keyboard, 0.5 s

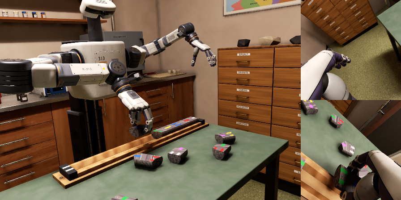R -52 273 822, -1 100 0, 74 0 -68, 41, tips 15 18 124, 24 74 125, 7 74 126, -10 43 56, -22 42 51. L 283 100 1343, 0 100 0, -78 0 63, 96, tips 15 12 123, 21 -106 124, 4 -106 125, -13 -107 122, -28 -104 102. Base. Camera 366, -1 21 98, 100 6 0

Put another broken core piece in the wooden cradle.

R> d26 f7 w49 e4 x15 thumb -1 -1 1 index 0 1 1
